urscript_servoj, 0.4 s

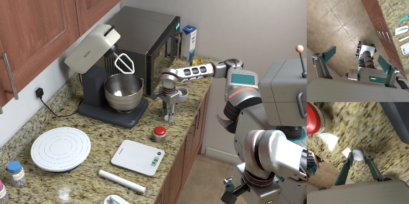R joints 104 126 -103 122 -135 113 125, 201 -650 936, 0 0 -100, 25 -97 0, 35. L joints 159 27 -128 68 -99 151 149, 450 289 1444, 0 0 -100, 0 -100 0, 144. Torso joints 324. Camera 876 674 2262, -31 -70 -64, -92 40 2
servoj([1.8105, 2.2011, -1.8009, 2.1308, -2.3557, 1.9741, 2.1788]) # right
rq_move(193) # right
servoj([2.7788, 0.4665, -2.2413, 1.1937, -1.7297, 2.6375, 2.6054]) # left
rq_move(0) # left
set_torso([0.324])

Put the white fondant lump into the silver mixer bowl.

servoj([1.7640, 2.1913, -1.6864, 2.1384, -2.3304, 2.0489, 2.1459]) # right
rq_move(194) # right
